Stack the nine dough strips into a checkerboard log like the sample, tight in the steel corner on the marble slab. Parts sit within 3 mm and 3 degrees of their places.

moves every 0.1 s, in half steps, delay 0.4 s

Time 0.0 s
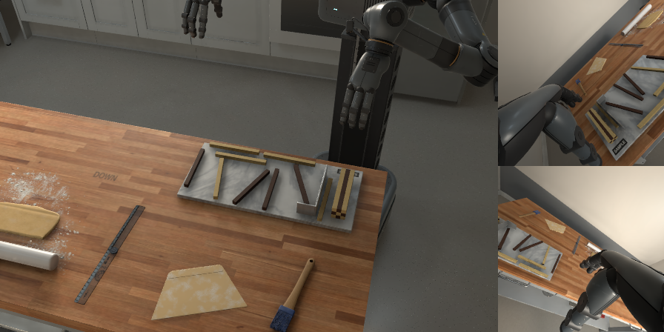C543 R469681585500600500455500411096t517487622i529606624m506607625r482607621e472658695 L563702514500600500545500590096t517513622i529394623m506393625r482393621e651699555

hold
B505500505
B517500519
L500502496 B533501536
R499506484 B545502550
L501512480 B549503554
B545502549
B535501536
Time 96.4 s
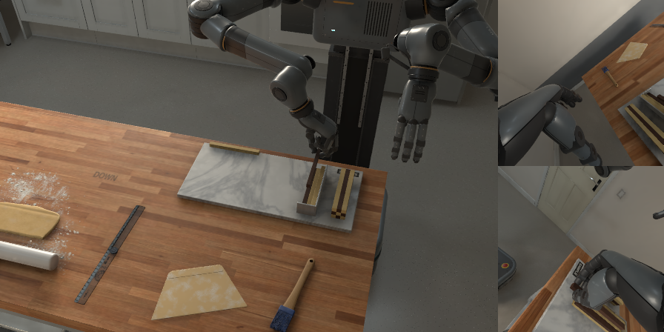C543 R544744523493600495597505476007t517535623i525559625m506558624r487542559e467685596 L585702485500600500525500597096t517513622i529394623m506393625r482393621e663699542

R500520496506492498500
R502524496
R504522498502498500500
R504518500
R504512500t500503499i500498499m500498499
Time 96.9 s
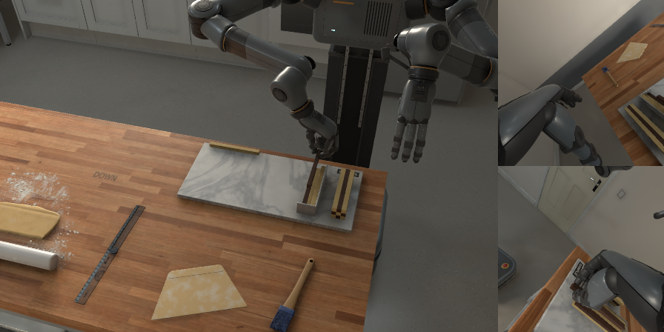C543 R544745522494600496597505478007t517535623i525559625m506558624r487542559e468686595 L585702485500600500525500597096t517513622i529394623m506393625r482393621e663699542

Rt500501500i500499500m500499500
Rt500499500i500501500m500501500
R500500500t500499500i500501500m500502500
Rt500498500i500502500m500502500
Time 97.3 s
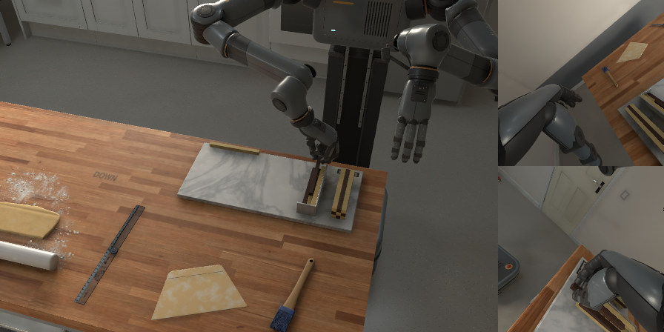C543 R545750522495600498598505480007t517535623i525559625m506558624r487542559e469688594 L585702484500600500525500597096t517513622i529394623m506393625r482393621e663699542

Rt500498500i500503500m500503500
Rt500496500i500504500m500504500
Rr500499503
Rr500499505
Ri500501500m500501500r500499505
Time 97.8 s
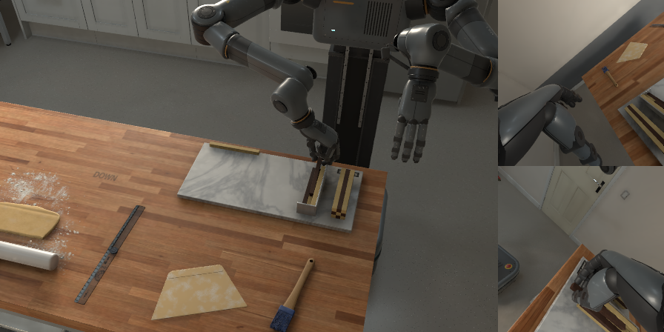C543 R545750522494600498598505479012t517532624i525561625m506561624r487542559e469688594 L585702485500600500525500597096t517513622i529394623m506393625r482393621e663699542

Rr500500504
Rr500500503
hold
hold
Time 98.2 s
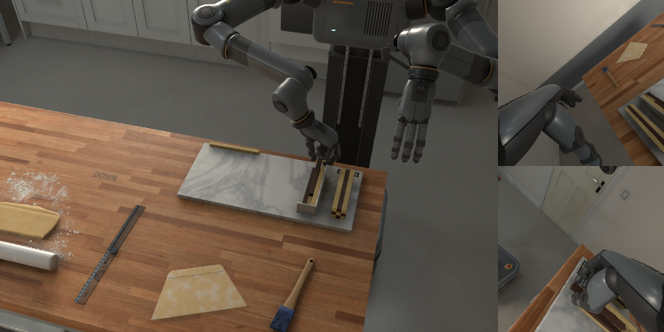C543 R545750522494600498598505479018t517529624i525564625m506564624r487540563e469688594 L585702484500600500525500597096t517513622i529394623m506393625r482393621e663699542

R501500510500492494500
R503500520499484488500
R504502534501476480500
R507502540502468472500
R512502529504470474500
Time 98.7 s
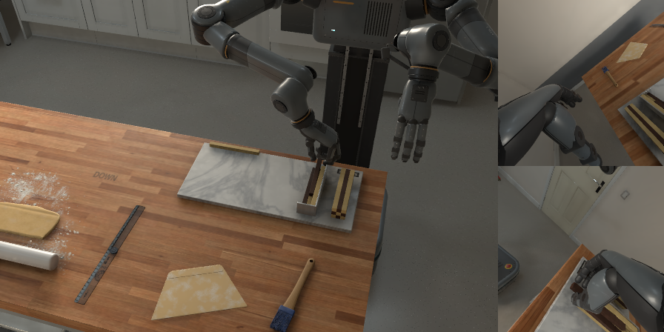C543 R545750522495600497598504480019t517529624i525565625m506564624r487540566e469689595 L585702484500600500525500597096t517513622i529394623m506393625r482393621e663699542

R519500513505476480500
R518500501503484488500
R514500497502490494500
R505500492
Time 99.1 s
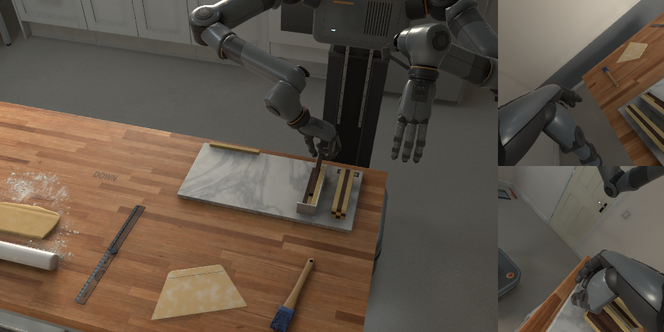C543 R547750529512599498599488500019t517529624i525565625m506564624r487540566e468693598 L585702485500600500525500597096t517513622i529394623m506393625r482393621e663699542

R497498484
R492498474
R490500467
R490502463e517498477
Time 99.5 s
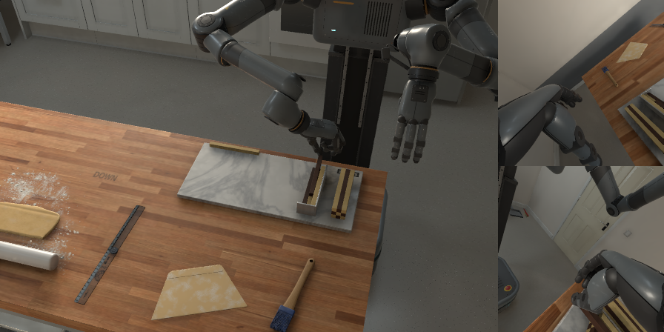C543 R551750530520598502597480510019t517529624i525565625m506564624r487540566e470696596 L585702484500600500525500597096t517513622i529394623m506393625r482393621e663699542

R490500465e517496477
R492498472500500500500e513498483
R497500484
R501500490
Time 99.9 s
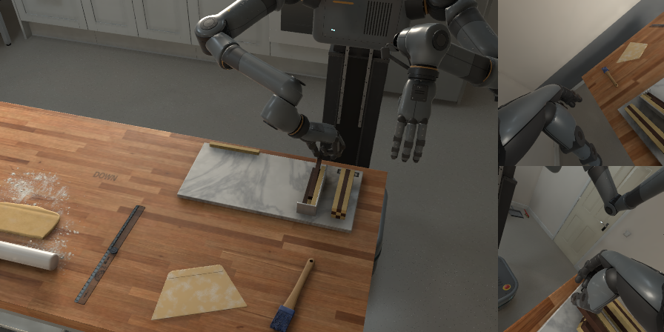C543 R549750524520598502597479510019t517529624i525565625m506564624r487540566e473696592 L585702485500600500525500597096t517513622i529394623m506393625r482393621e663699542

R508500493
hold
hold
hold
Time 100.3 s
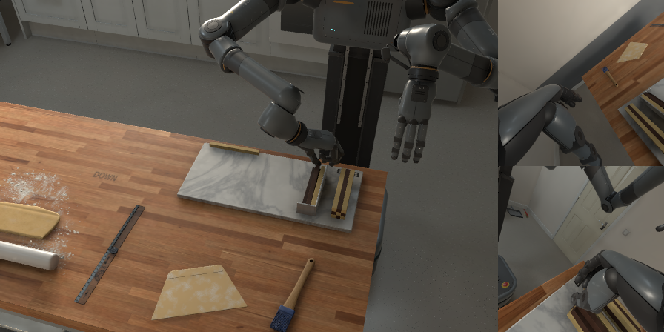C543 R548750519521598503597479510018t517529624i525565625m506564624r487540566e475696589 L585702485500600500525500597096t517513622i529394623m506393625r482393621e663699542

Rt498499500
R500498502
R503492510500500502500
R503484516499500508500t499499500
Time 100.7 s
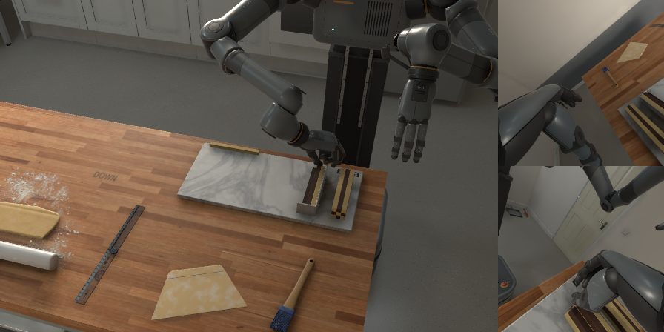C543 R549750518520598502597479510018t517530624i525565625m506564624r487540566e476696588 L585702485500600500525500597096t517513622i529394623m506393625r482393621e663699542

R501470516498506526500t501500500
R493460512499518540500t501500500
R475468514500538532500
R457482517501556518500e459456547
R445492520500564506500e454466565
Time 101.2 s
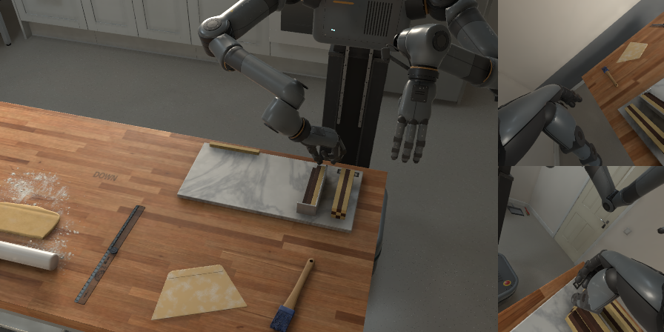C543 R548747520511599501599489509019t516529624i525565625m506564624r487540566e474692589 L585702484500600500525500597096t517513622i529394623m506393625r482393621e663699542

R443496520500566500500e457474573
R445500522500566498500e464474570
R447498521500566500500
R447498519502566500500
